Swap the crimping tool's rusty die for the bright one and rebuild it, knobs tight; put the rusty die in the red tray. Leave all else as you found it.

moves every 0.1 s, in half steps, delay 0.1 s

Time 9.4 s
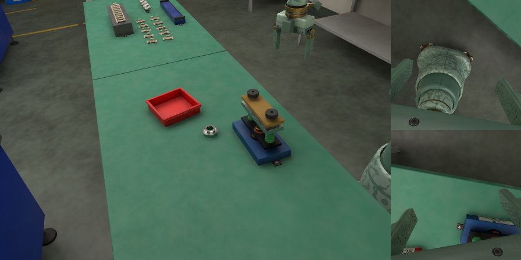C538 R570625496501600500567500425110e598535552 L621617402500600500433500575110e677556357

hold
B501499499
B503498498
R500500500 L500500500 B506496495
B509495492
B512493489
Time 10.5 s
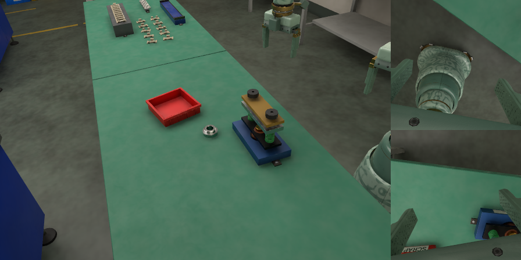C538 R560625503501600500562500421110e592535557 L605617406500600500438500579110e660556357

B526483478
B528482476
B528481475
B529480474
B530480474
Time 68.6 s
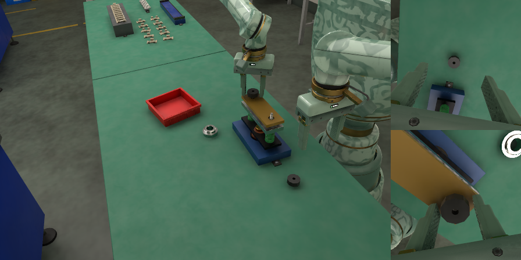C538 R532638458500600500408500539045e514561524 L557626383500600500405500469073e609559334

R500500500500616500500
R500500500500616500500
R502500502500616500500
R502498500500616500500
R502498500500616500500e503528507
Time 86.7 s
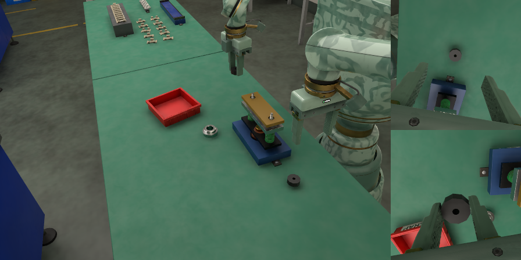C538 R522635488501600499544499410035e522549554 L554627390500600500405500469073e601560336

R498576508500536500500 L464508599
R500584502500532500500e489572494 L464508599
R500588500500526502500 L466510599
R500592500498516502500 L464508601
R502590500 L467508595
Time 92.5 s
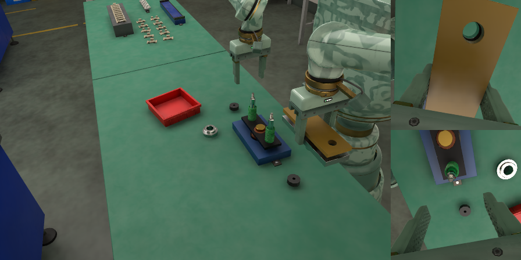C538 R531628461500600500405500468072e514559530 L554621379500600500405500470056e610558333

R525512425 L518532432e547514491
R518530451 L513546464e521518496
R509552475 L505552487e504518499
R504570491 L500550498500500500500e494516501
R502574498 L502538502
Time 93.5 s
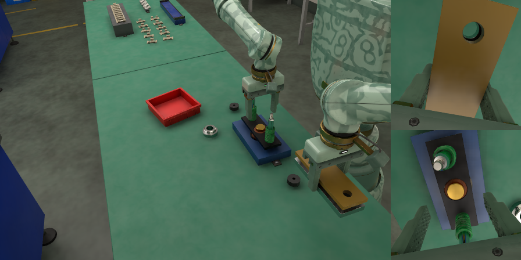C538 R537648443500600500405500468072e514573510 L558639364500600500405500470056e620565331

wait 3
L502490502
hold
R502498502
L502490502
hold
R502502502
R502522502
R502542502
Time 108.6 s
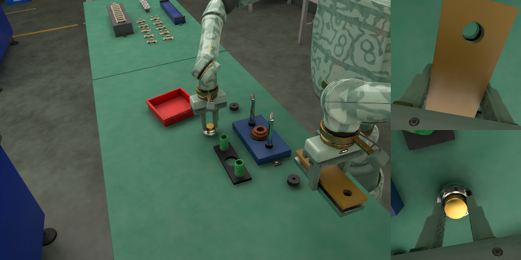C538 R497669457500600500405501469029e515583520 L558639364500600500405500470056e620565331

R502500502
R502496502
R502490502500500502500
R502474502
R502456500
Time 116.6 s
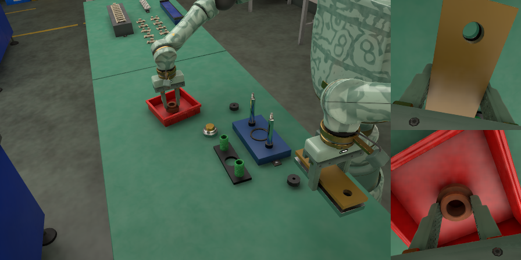C538 R462670496500600500405500469039e516584533 L558639364500600500405500470056e620565331

hold
hold
R502502502500500500519
R502500502
R502498502
R502490502
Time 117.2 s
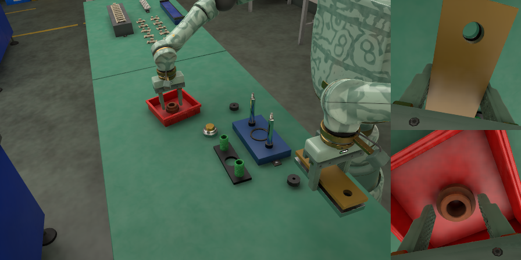C538 R462670496500600500405500469058e516584533 L558639364500600500405500470056e620565331

R502474502
R502456500
R505444495
R512440490
R525454476
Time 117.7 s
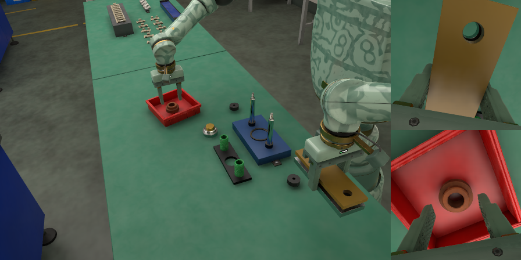C538 R462663495500600500405500469058e515579536 L558639364500600500405500470056e620565331

R538474461
R556488442
R567494428
R575496421
R575496421
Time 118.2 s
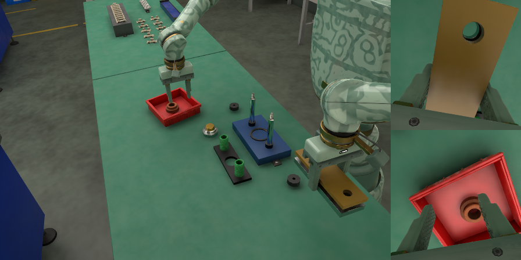C538 R475656481500600500405500469058e515573535 L558639364500600500405500470056e620565331

R575496419
R573496421
R567498430
R556502442
R538510461
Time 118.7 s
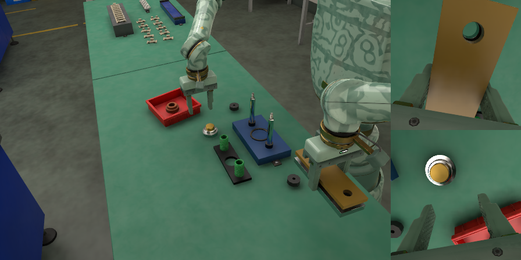C538 R493655462500600500405500469058e514574525 L558639364500600500405500470056e620565331

R522516480
R511518494
R504514499
R500506502
R500502502
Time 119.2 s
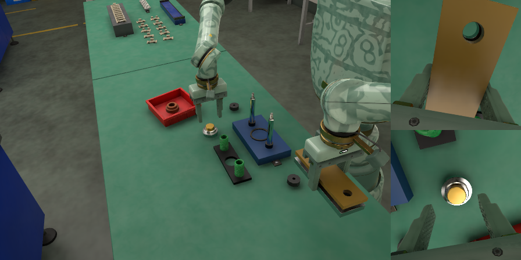C538 R497659457500600500405500469058e514576522 L558639364500600500405500470056e620565331

hold
hold
R502514502
R502530502
R502536502
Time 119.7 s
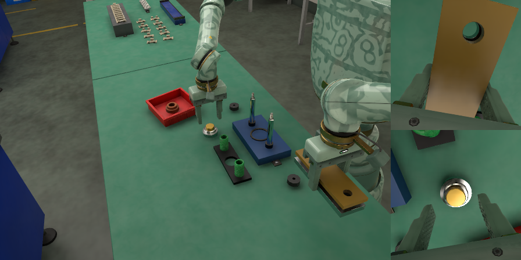C538 R497663457500600500405500469058e514578522 L558639364500600500405500470056e620565331

R502532502500498500500
R502532500
R502526500
R502518502
R502510502500500502460
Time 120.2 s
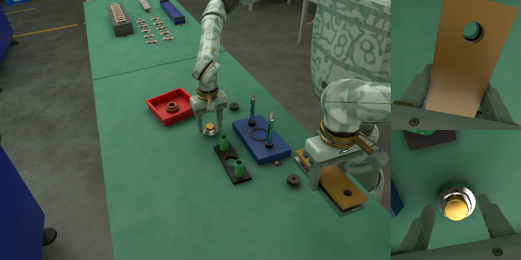C538 R497670457501600500405501468058e515582520 L558639364500600500405500470056e620565331

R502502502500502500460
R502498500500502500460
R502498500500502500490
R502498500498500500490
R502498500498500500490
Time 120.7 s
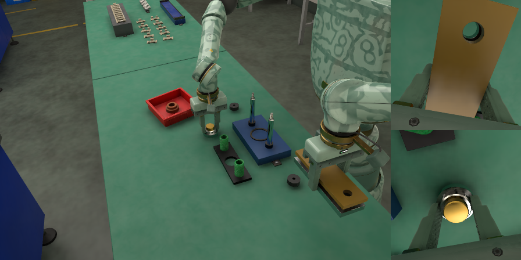C538 R497671457500600500405500469039e515583520 L558639364500600500405500470056e620565331

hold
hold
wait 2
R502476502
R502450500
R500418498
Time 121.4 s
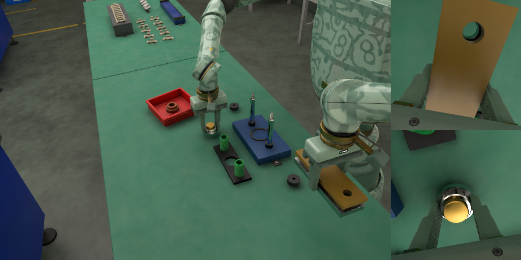C538 R497667457500600500405500469039e514581521 L558639364500600500405500470056e620565331

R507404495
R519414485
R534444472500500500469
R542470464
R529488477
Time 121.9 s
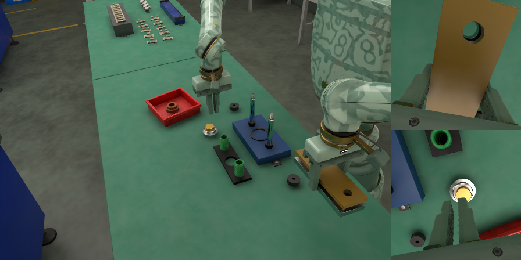C538 R503649452500600499405500469000e513570520 L558639364500600500405500470056e620565331

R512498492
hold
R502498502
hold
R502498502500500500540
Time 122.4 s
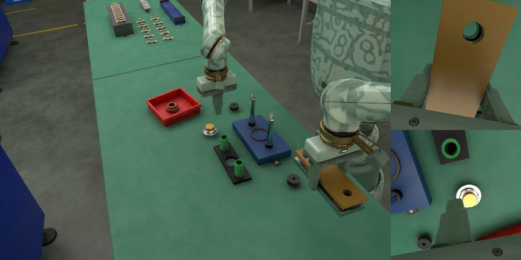C538 R504649451500600500405500469000e513570519 L558639364500600500405500470056e620565331

R492512511500500500540
R480528518500500500540
R473540525500500500521
R470544529
R477534522
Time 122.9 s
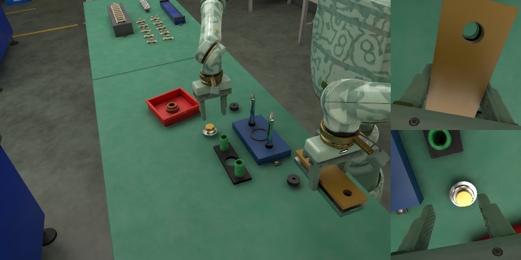C538 R500655455500600500405500469058e513573521 L558639364500600500405500470056e620565331

R487520514
R495506507
R499502504
hold
hold
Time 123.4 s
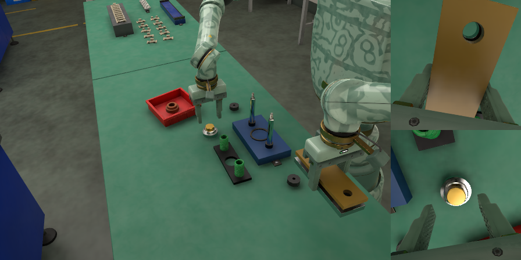C538 R497659457500600500405500469058e514576522 L558639364500600500405500470056e620565331

R502514500
R502528500
R502536502500498500500
R502534502
R502532502
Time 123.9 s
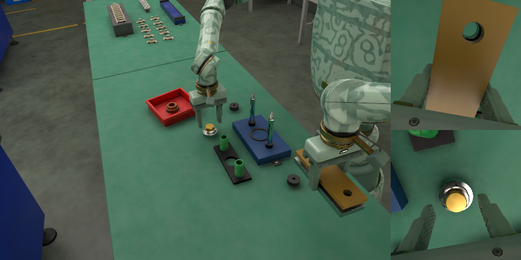C538 R497666457500600500405500468058e514580521 L558639364500600500405500470056e620565331

R502526502
R502518502
R502508500500500502460
R502502500500502502460
R502500500500502500462
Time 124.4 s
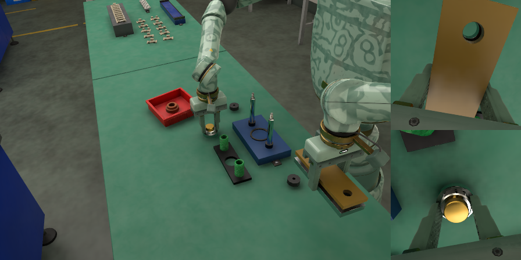C538 R497671457500600500405500468039e515583520 L558639364500600500405500470056e620565331

hold
hold
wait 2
R502476500
R502450500
R502420498
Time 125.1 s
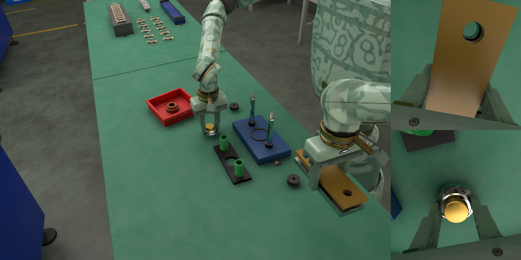C538 R497670457500600500405500469039e515582520 L558639364500600500405500470056e620565331

R507406497
R519414485
R534436472
R555462452
R571482439
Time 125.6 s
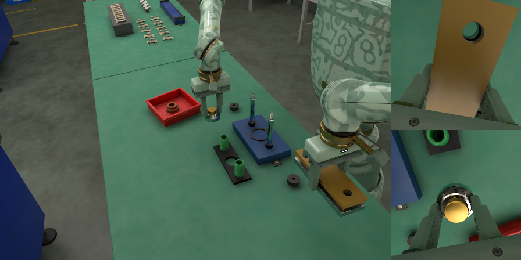C538 R502650453500600500405500469039e513570519 L558639364500600500405500470056e620565331

R588494436
R595498445
R598500471
R595504496
R587510515
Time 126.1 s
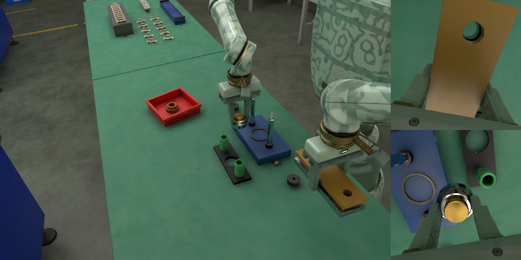C538 R525649440499600500405499469039e515572508 L558639364500600500405500470056e620565331

R571518520
R546530515
R521536508
R505530503
R502518502
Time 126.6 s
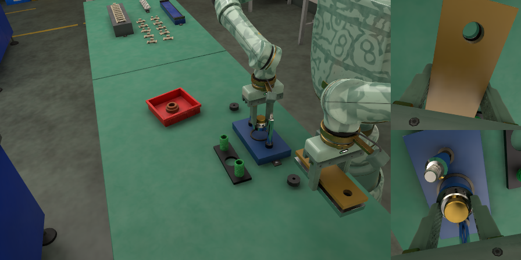C538 R537657443500600500405500469039e515577508 L558639364500600500405500470056e620565331

R502506502
R502500502
hold
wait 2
R502500500
R502506500
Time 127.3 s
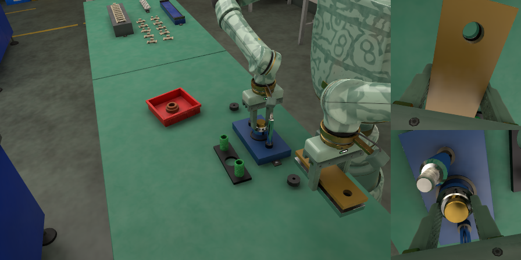C538 R537659443500600500405500469039e515578508 L558639364500600500405500470056e620565331

R502508500
R502508502
R502508502
R502508502
R502508500
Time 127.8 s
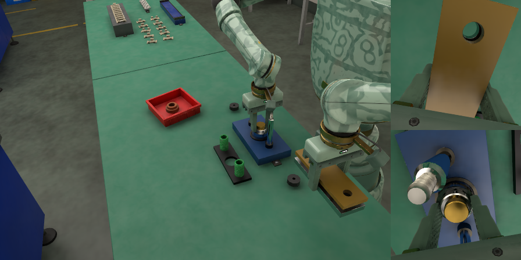C538 R537662443500600500405500469039e516580507 L558639364500600500405500470056e620565331

R502508500
R502506502
R502504502
hold
hold
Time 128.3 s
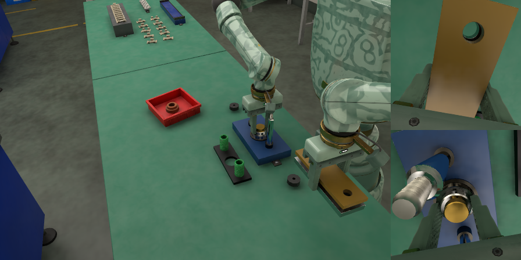C538 R537663443500600500405500469039e516581507 L558639364500600500405500470056e620565331

R502502500500500500519
R502500500
R502498500
R502490502
R502476502
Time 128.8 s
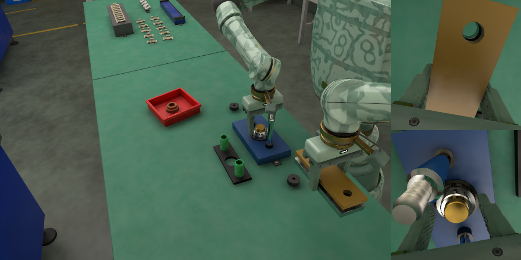C538 R537663443500600500405500469058e516581507 L558639364500600500405500470056e620565331

R502458502
R496448499
R487444495
R470456488
R452470476500500500514
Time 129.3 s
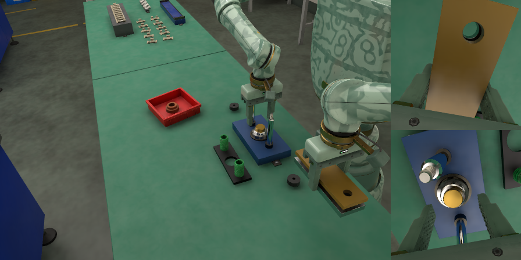C538 R534651442500600500405500469058e515573508 L558639364500600500405500470056e620565331

R435484456
R428494441
R429502427500500500500
R438508424
R454518436
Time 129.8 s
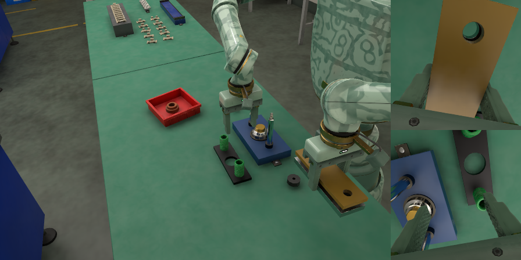C538 R517651426501600501405501469072e518573495 L558639364500600500405500470056e620565331

R468526455
R482534476
R493536493
R500532500
R500520500
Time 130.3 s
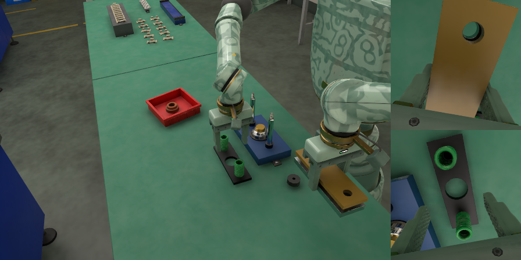C538 R512659420500600500405500469072e523579487 L558639364500600500405500470056e620565331

R502508500
hold
hold
hold
R500520502
R500542502
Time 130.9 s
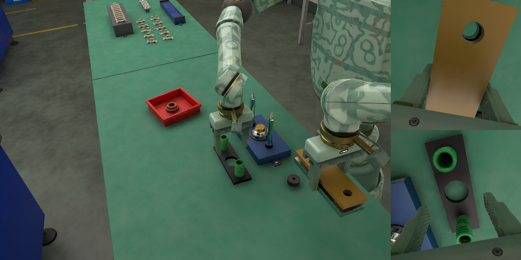C538 R512660419500600500405500469072e523580487 L558639364500600500405500470056e620565331

R501550504
R502544502
R502538502
R502534502
R502522502
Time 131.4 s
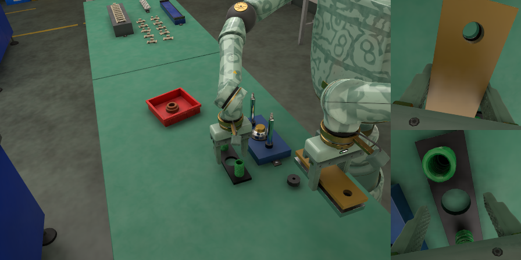C538 R512672420500600500405500469072e526589485 L558639364500600500405500470056e620565331

R502510500500498500460
R500502500500500500460
R502500500500502500460
R502500502500502502490
R502500502500502502490
